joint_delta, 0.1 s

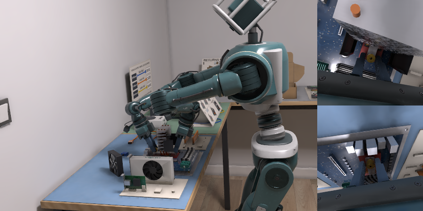R joints 73 5 -93 48 -85 94 -142, 485 -50 48, -39 -4 -92, 10 -100 0, 25. L joints 76 3 -109 102 -130 83 -67, 380 -49 48, 38 3 -92, 10 -100 0, 25. Torso joints 459. Base. Camera -23 1584 638, 27 -94 -22, -96 -26 -8

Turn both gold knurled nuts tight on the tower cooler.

R516451454488451529268500 L457441547405537615706500 B500500500
